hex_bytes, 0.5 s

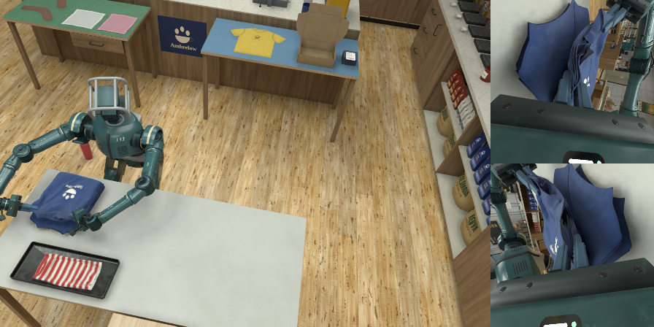R -982 1730 1131, 87 47 15, -41 86 -32, 7. L -780 1728 1093, -76 46 45, -26 -86 44, 7. Base. Camera 2618, 5 75 66, 100 -7 0

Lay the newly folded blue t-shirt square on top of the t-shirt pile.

81F8BF83283E7D28F2FFF82F7438307A97CB706FFF800800800
